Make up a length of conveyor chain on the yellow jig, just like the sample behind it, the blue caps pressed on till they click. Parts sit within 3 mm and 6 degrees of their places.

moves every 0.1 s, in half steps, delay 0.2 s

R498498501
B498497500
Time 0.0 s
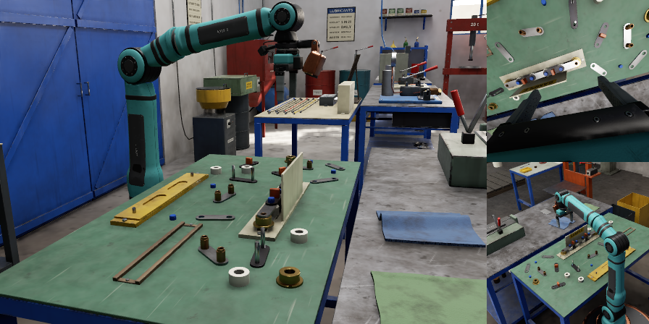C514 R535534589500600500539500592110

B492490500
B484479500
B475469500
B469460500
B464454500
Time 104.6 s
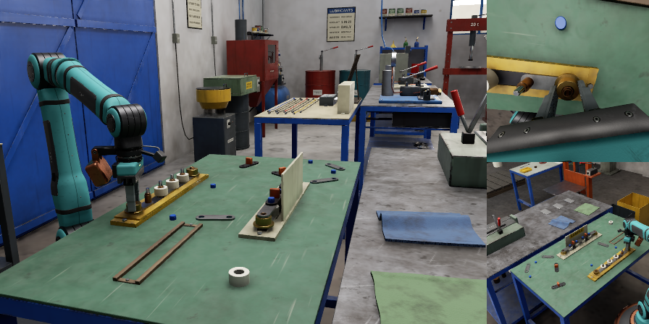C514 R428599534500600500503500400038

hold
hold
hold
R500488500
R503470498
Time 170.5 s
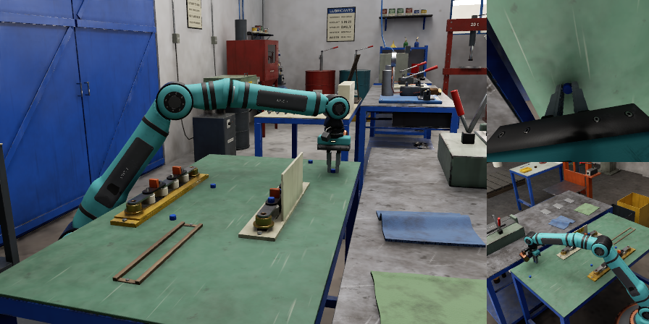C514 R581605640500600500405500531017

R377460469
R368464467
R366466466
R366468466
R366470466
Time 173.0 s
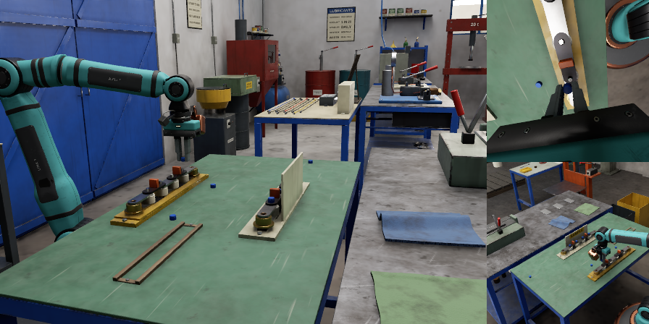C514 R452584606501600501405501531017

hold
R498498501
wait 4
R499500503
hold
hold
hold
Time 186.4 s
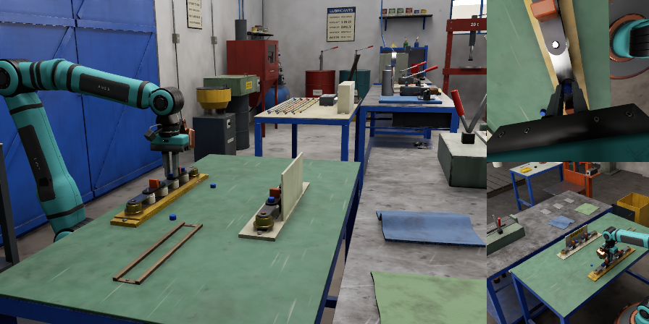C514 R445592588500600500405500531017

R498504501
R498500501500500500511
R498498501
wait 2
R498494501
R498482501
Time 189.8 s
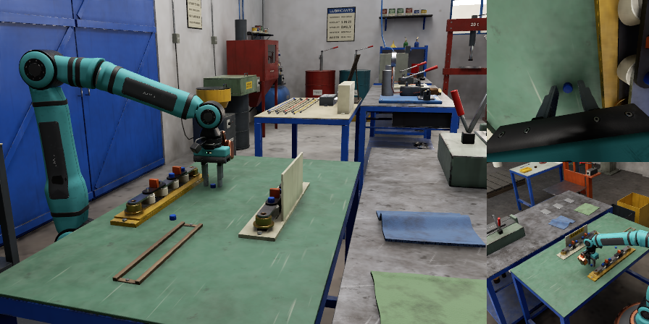C514 R476605603500600500405500531038

hold
R498498501500500500471
hold
hold
hold
hold
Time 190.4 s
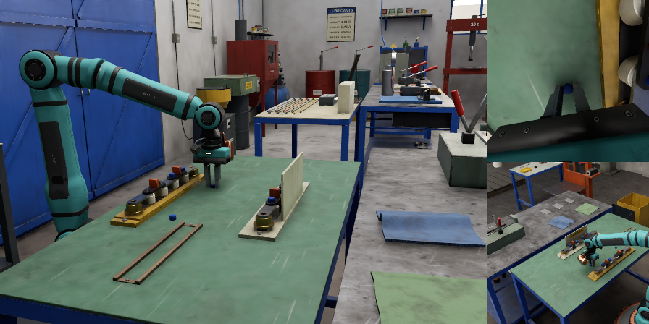C514 R476606603500600500405500531017

hold
R496484498
R492466493
R478446482
R462434469
R446428453
R432428442
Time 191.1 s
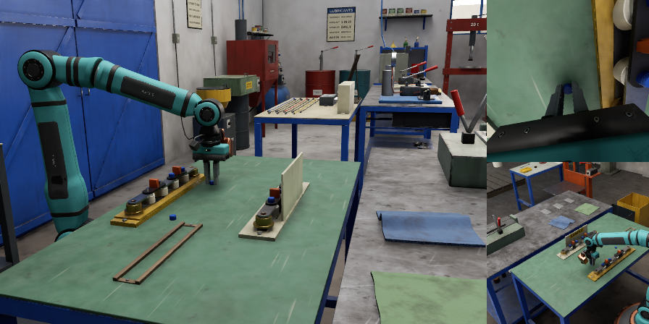C514 R475602602500600500405500531017

R424434435
R419442431
R415452427
R411462424
R410472422
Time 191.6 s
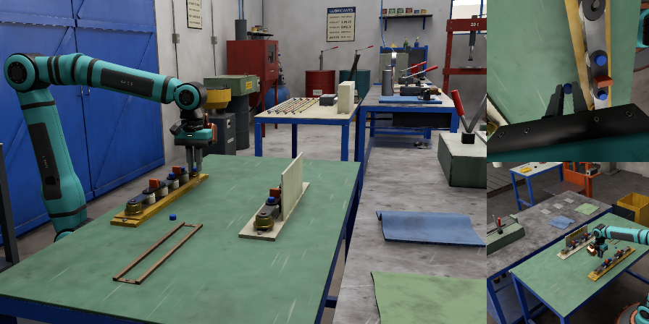C514 R462588590501600501405500531017

R411484424
R424500435
R439514450
R463520471
R480518486
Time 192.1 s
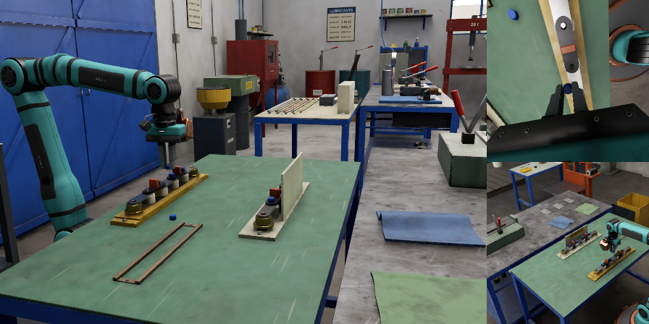C514 R444583574501600501405500531017

R494510497
hold
hold
hold
R500512500
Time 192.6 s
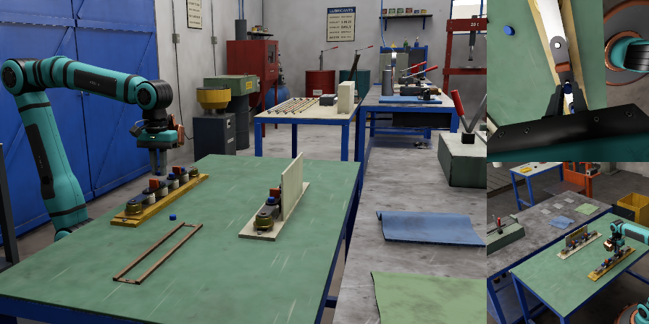C514 R440586570500600500405500531017

R500524500
R500530500
R498526501
R498520501
R498516501
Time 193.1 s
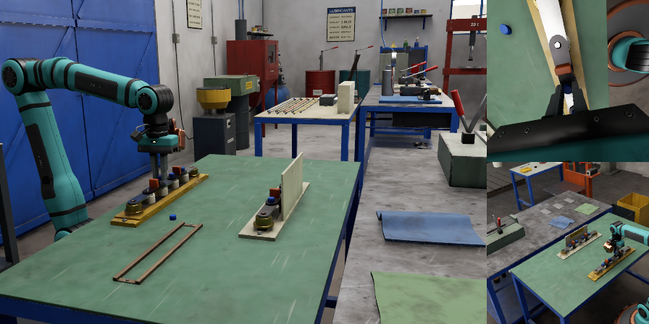C514 R440590570500600500405500531017

R498514501
R498512501
R498512501
hold
hold
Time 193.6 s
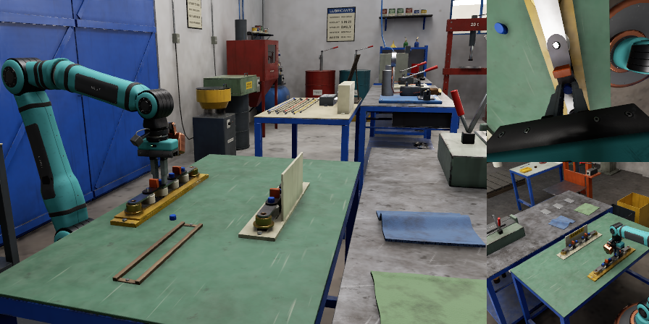C514 R440592570500600500405500531017

R498506501
R498500501500500500511
hold
R498498501
hold
R498494501
R499480498
R501464493500500500509
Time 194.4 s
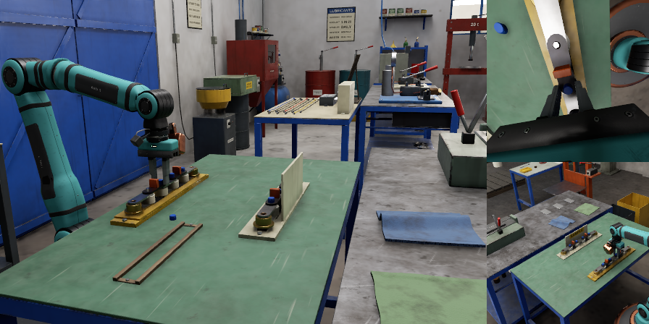C514 R440592570500600500405500531028

R509448472
R518442446
R529452417
R536468397
R540492388
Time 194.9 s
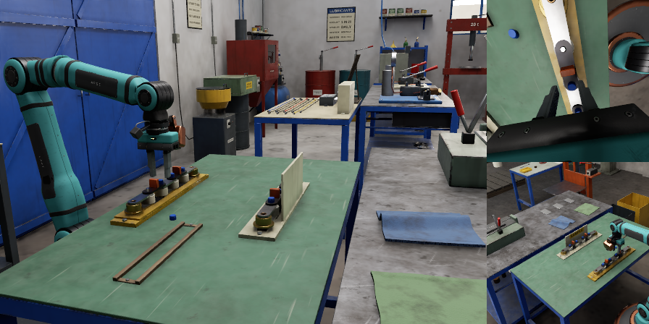C514 R441585566500600500405500531037

R540516385
R539542390
R534562402
R525574423
R518574446
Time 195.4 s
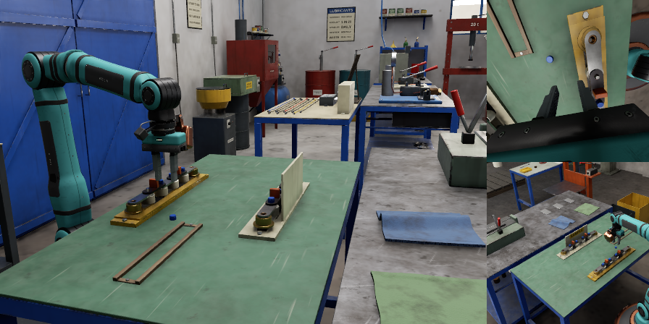C514 R450584543500600501405500531037

R510562469
R504542486
R501522497
hold
hold
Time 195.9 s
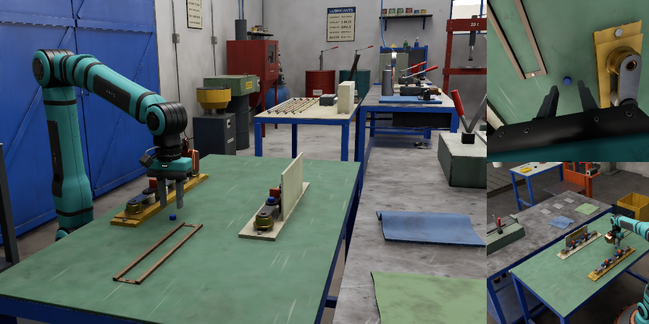C514 R454598532500600500405500531037

hold
R498512501
R500524500
R500532500
R500528500
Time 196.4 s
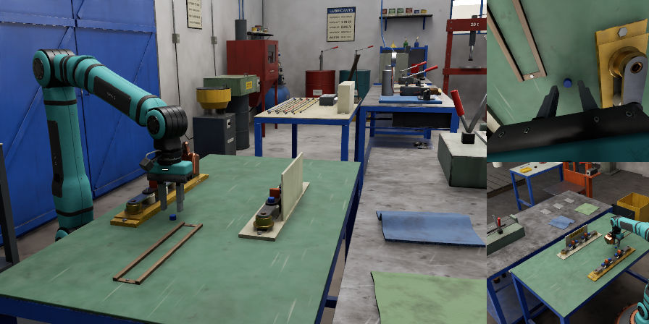C514 R454601532500600500405500531037

R498520501
R498512501
R499506503
hold
hold
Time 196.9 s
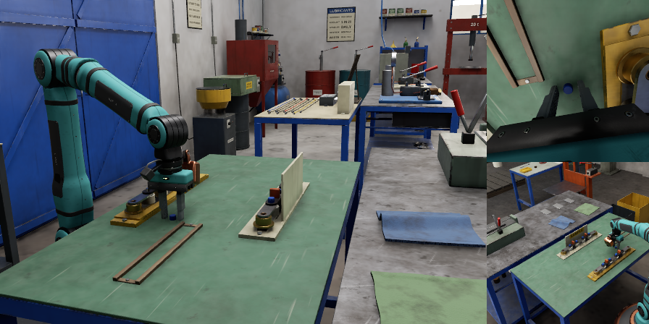C514 R454606531500600500405500531037

R498498501500500500472
hold
hold
hold
hold
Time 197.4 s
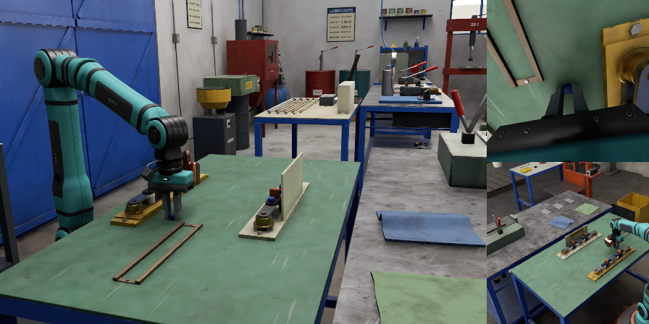C514 R454606531500600500405500531017

hold
R496480505
R492464509
R478442522
R465432536
R449422552
R439420562
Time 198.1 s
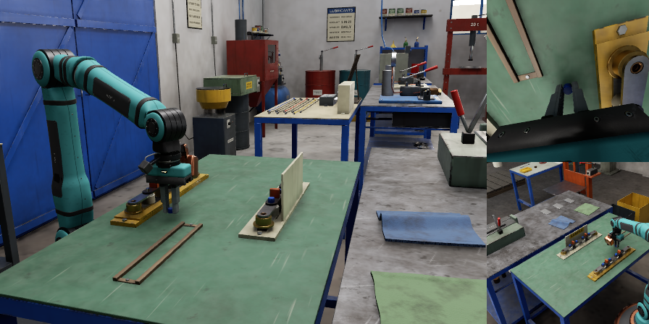C514 R452600533500600500405500531017

R430426572
R427438574
R436462566
R449486552
R469506531
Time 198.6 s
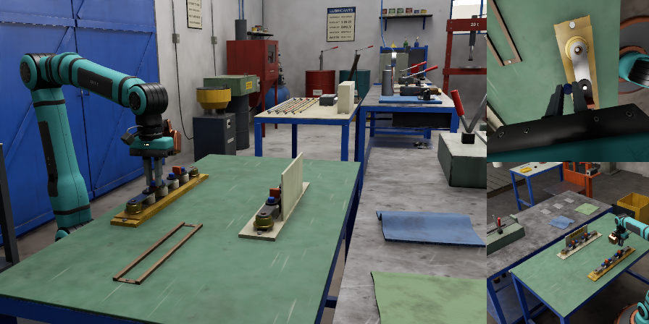C514 R439585547500600500405500531017

R486514515
hold
hold
hold
hold
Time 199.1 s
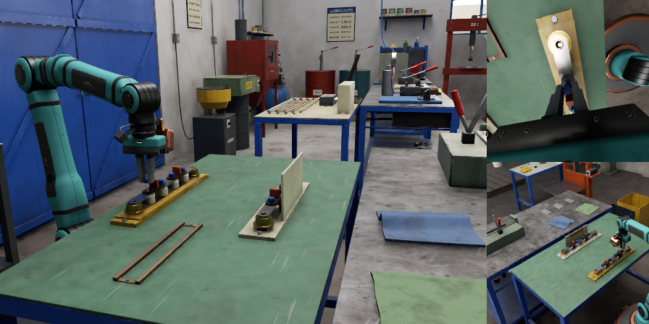C514 R434586552500600500405500531017

R497510502
R497522502
R497530502
R498528501
R498520501
R498516501
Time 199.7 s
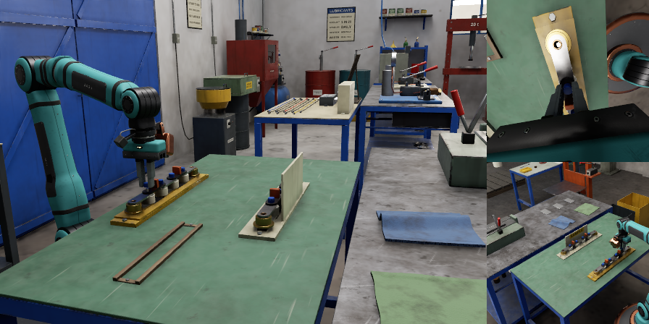C514 R434590552500600500405500531017

R498514501
R498512501
R498512501
hold
hold
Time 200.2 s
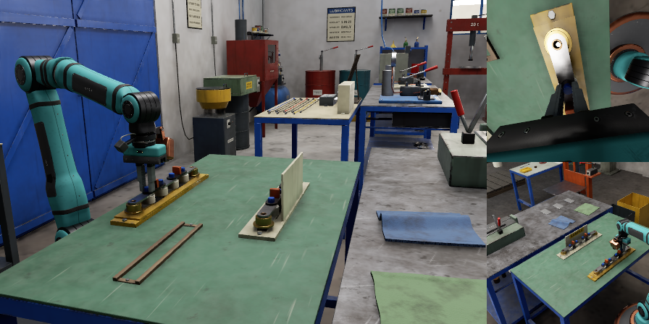C514 R434592552500600500405500531017

R498504501
R498500501500500500511
R498498501
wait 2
R498494501
R498480501
R498460501500500500520
R498432501
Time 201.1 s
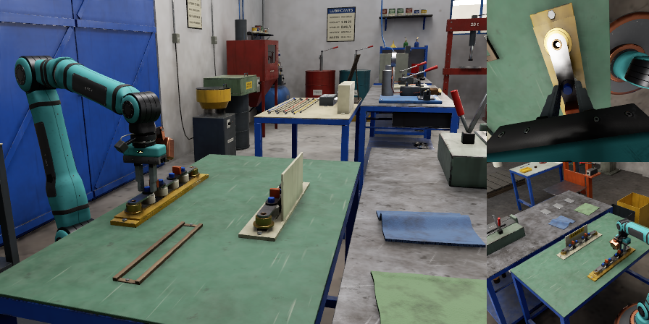C514 R434592552500600500405500531028

R498408501500500500540
R498386501500500500540
R498376501500500500540
R498392501500500500522
R498420501
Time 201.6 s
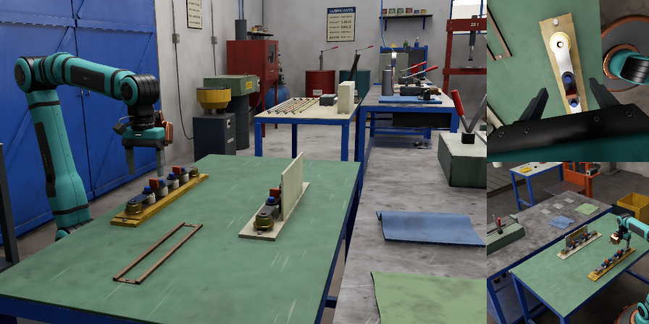C514 R434578552500600500405500531088

R498454501
hold
hold
hold
hold
